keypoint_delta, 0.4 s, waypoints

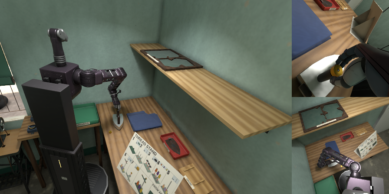R -196 908 1261, 0 100 0, 53 0 -85, 29, tips 13 18 105, 20 60 105, 5 60 106, -9 34 55, -18 33 50. Base. Camera 1048, 4 51 86, 100 -8 0

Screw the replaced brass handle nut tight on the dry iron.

R500501500512499479486499520t500505500i500491500m500494500r500500500l500500499 B500500500
